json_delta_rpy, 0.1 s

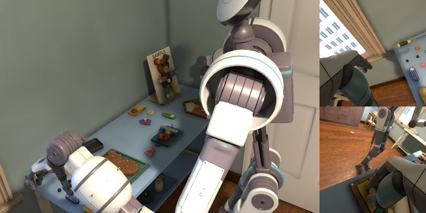R 293 -747 36, -4 -2 -100, -32 95 -1, 9, tips 21 42 153, 34 72 155, 9 72 154. L 624 397 241, 0 0 -100, -100 0 0, 119, tips 21 13 152, 30 -130 154, 6 -130 154. Base. Camera -65 1046 1045, 32 -81 -50, -94 -34 -4

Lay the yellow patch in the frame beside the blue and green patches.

{"right": {"position": {"x": -0.1, "y": 0.0, "z": -0.8}, "grip": 0.00}}
